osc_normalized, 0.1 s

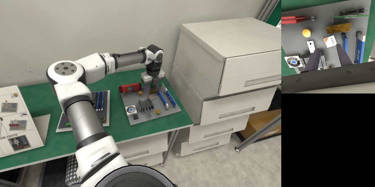R 764 -125 75, -1 -1 -100, 29 -96 0, 43. Base. Camera 250 -8 597, 69 -7 -72, -10 -99 0

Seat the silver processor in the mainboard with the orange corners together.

[0.001, -0.011, -0.016, 0.002, 0.001, 0.039, 0.22, 0.000, 0.000, 0.000]
